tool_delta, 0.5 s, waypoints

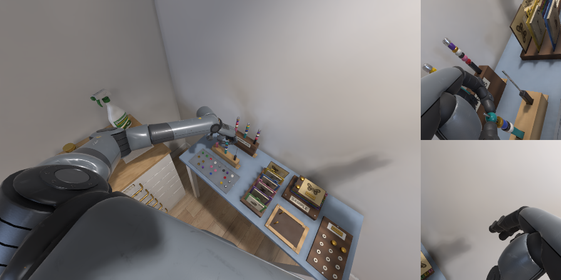R 542 197 108, 0 100 0, 37 0 93, 96, tips 17 -13 122, 29 106 123, 6 107 125, -18 107 121. L 88 633 457, 0 100 0, -99 0 -14, 2, tips 17 -32 107, 25 -58 109, 6 -44 68, -13 -41 61. Base. Head 22 53. Camera 1572, 0 80 60, 100 0 0

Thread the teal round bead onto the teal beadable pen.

R500500500 L500500506500500500498t501498499i500503499m500500501r500500499 B500500500 E497499
